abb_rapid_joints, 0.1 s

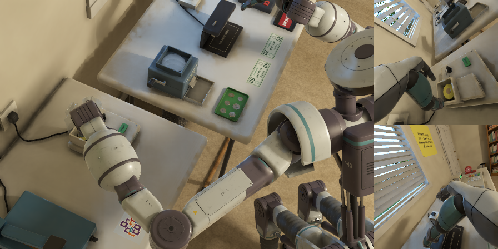R joints 102 28 -52 125 20 -92 118, 764 55 343, 53 65 -54, 82 -56 13, 119, tips 21 -14 152, 30 130 154, 6 130 155. L joints -42 66 84 102 100 -57 -48, 491 776 139, 15 27 -95, -89 46 -1, 40, tips 21 -16 153, 22 -99 155, 8 -54 92. Torso joints 280. Camera -567 940 1677, 51 -27 -82, -35 -93 9
T_ROB_R: MoveAbsJ [102.3,27.5,-52.3,125.2,19.7,-91.6,118.0], vmax, fine, tool0;
T_ROB_R: g_MoveTo 119.0;
T_ROB_R: Set_thumb [21.3,-13.6,151.9];
T_ROB_R: Set_index [29.9,129.6,153.6];
T_ROB_R: Set_middle [5.8,130.3,154.5];
T_ROB_L: MoveAbsJ [-41.8,66.1,84.3,102.1,99.8,-57.2,-48.2], vmax, fine, tool0;
T_ROB_L: g_MoveTo 40.4;
T_ROB_L: Set_thumb [21.2,-16.0,153.4];
T_ROB_L: Set_index [21.6,-99.5,154.5];
T_ROB_L: Set_middle [8.4,-54.2,92.2];
Set_torso [280.1];

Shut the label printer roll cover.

T_ROB_R: MoveAbsJ [102.4,27.5,-52.2,125.3,19.6,-91.6,118.0], vmax, fine, tool0;
T_ROB_R: Set_thumb [21.2,-13.5,151.9];
T_ROB_L: MoveAbsJ [-40.0,66.5,88.7,100.3,100.3,-63.0,-48.5], vmax, fine, tool0;
T_ROB_L: g_MoveTo 40.8;
T_ROB_L: Set_thumb [21.2,-16.2,153.4];
T_ROB_L: Set_index [21.6,-99.7,154.5];
T_ROB_L: Set_middle [8.4,-54.2,92.6];
Set_torso [280.9];
